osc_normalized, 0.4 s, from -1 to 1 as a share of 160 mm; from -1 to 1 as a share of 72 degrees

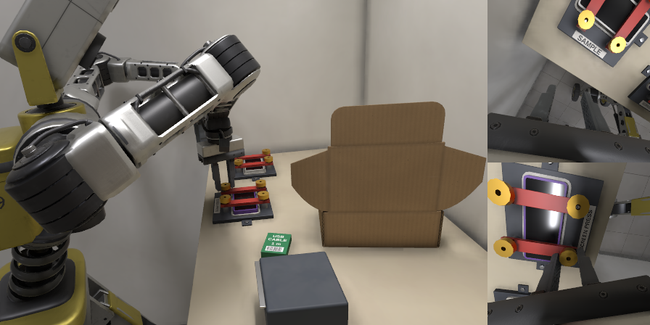R 374 128 51, 0 0 -100, -100 -2 0, 27. L 388 351 112, 0 0 -100, -3 -100 0, 42. Base. Camera 110 -674 423, 35 87 -35, 91 -40 -9

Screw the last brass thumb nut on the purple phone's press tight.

[-0.001, -0.005, 0.000, 0.004, 0.006, 0.702, 0.24, 0.000, 0.000, 0.000, 0.000, 0.000, 0.000, 0.23, 0.000, 0.000, 0.000]
